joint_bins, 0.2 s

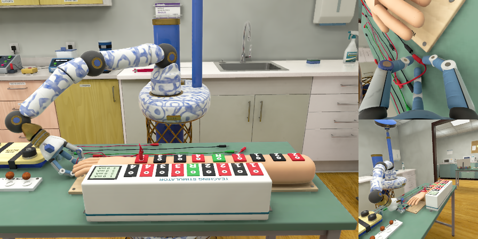R joints 51 83 9 42 22 91 37, 481 -281 818, 2 73 -68, -1 -68 -73, 22, tips 0 -20 147, 17 9 146, -17 8 147. Torso joints 582. Base. Camera 1327 74 1297, -94 -1 -34, -1 100 -2

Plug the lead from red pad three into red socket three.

128 130 128 126 128 128 128 46 128 128 128 128 129 129 129 129 128 128 128 128 128
